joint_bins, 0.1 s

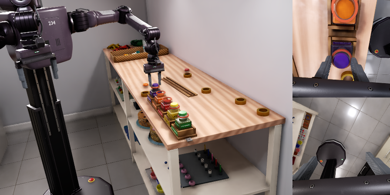R joints -40 140 52 108 -77 33 149, 464 -216 360, 0 0 -100, 0 -100 0, 110. L joints 93 90 -113 102 -70 -4 69, 356 480 113, -1 0 -100, -54 -84 1, 43. Torso joints 862. Base. Camera 1452 -619 639, -68 63 -36, 70 70 -10

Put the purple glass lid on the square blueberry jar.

128 128 128 128 128 128 128 255 128 128 128 128 128 128 128 141 128 128 128 128
